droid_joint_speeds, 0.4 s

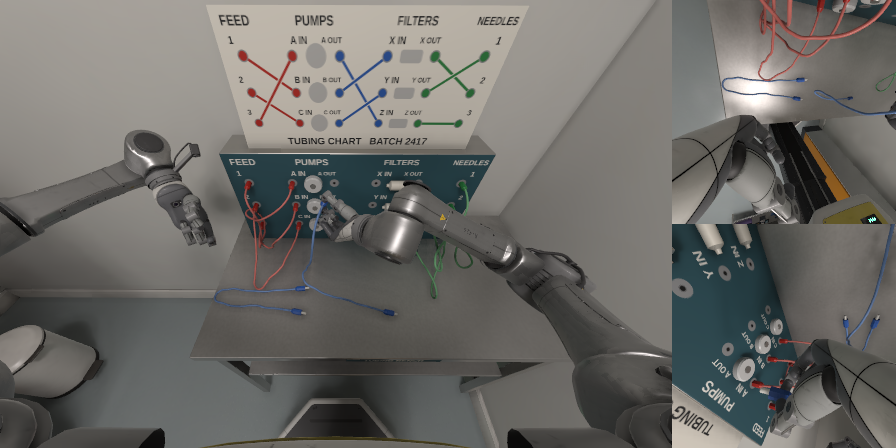R joints 45 38 -42 129 -150 64 39, 564 37 321, 72 66 21, 15 15 -98, 2, tips 18 38 121, 19 63 124, 7 49 68, -11 47 60. L joints 51 72 -55 86 -48 106 -112, 445 274 329, -77 -64 1, 0 1 100, 17, tips 16 -27 122, 17 -74 123, 7 -47 80, -11 -44 72. Torso joints 786. Base. Head 0 46. Camera 136 3 685, 69 0 -72, 0 -100 0

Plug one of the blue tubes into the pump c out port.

[-0.07, -0.01, -0.32, -0.43, 0.03, -0.15, -0.26, 1.00, 0.000, 0.000, 0.000, 0.000, 0.000, 0.000, 0.000, 0.000, 0.000, 0.000, 0.000, 0.000, 0.00, 0.00, 0.00, 0.00, 0.00, 0.00, 0.00, 0.84, 0.000, 0.000, 0.000, 0.000, 0.000, 0.000, 0.000, 0.000, 0.000, 0.000, 0.000, 0.000, 0.000, 0.000, 0.000, 0.000, 0.00, 0.00]
